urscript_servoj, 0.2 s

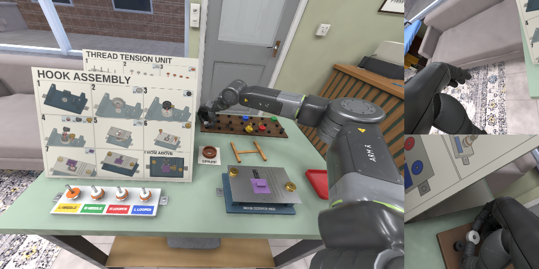R joints 113 59 -109 85 -91 48 -165, 618 -353 5, 0 -1 -100, 97 22 -1, 9, tips 17 29 106, 18 63 107, 6 44 71, -10 40 63, -21 39 57. L joints 132 68 -67 100 92 -109 32, 419 369 312, 0 0 -100, -100 0 0, 96, tips 15 12 123, 21 -106 124, 4 -106 125, -13 -107 122, -28 -104 102. Torso joints 183. Base. Head -29 32. Camera 154 -43 415, 65 -41 -64, -48 -88 8
servoj([1.9781, 1.0349, -1.9079, 1.4840, -1.5966, 0.8322, -2.8794]) # right
rq_move(232) # right
set_thumb([0.017, 0.029, 0.106]) # right
set_index([0.018, 0.063, 0.107]) # right
set_middle([0.006, 0.044, 0.071]) # right
set_ring([-0.010, 0.040, 0.063]) # right
set_little([-0.021, 0.039, 0.057]) # right
servoj([2.3046, 1.1828, -1.1711, 1.7458, 1.6011, -1.9033, 0.5630]) # left
rq_move(0) # left
set_thumb([0.015, 0.012, 0.123]) # left
set_index([0.021, -0.106, 0.124]) # left
set_middle([0.004, -0.106, 0.125]) # left
set_ring([-0.013, -0.107, 0.122]) # left
set_little([-0.028, -0.104, 0.102]) # left
set_torso([0.183])
set_base([0.000, 0.000, 0.0000])
set_head([-0.5051, 0.5597])

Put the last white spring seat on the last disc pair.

servoj([2.0110, 1.0530, -1.8939, 1.5110, -1.5935, 0.8732, -2.8747]) # right
rq_move(237) # right
set_thumb([0.017, 0.030, 0.105]) # right
set_index([0.018, 0.060, 0.107]) # right
set_middle([0.006, 0.044, 0.068]) # right
set_ring([-0.010, 0.040, 0.061]) # right
set_little([-0.020, 0.040, 0.055]) # right
set_base([0.000, 0.000, -0.0001])
set_head([-0.5040, 0.5599])
